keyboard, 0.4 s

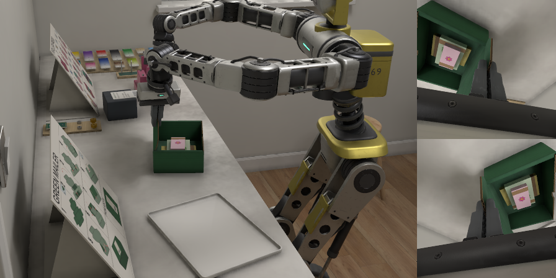R -152 611 1708, -8 96 -26, 98 3 -18, 2. L -140 612 1430, -11 96 24, -95 -4 -30, 2. Base. Camera 792, 1 42 91, 100 -1 0

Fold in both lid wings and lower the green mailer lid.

R> d13 f2 s3 k1 e16 j2 x2 L> d13 f1 w4 i1 q15 j2 x2
